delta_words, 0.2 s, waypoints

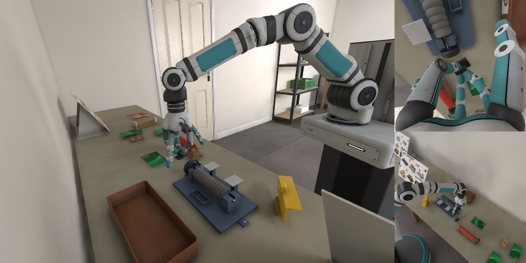R -77 302 598, 0 100 0, -82 0 57, 10, tips 0 -12 145, 93 -30 143, 7 12 145, -7 11 145, -95 -31 143. Base. Camera 421, -2 36 93, 100 6 0

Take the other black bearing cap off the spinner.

R left 23 down 21 away 14 ccw 8 open 8t500530475i496501502m486475479r515474478l503501501 B500500500
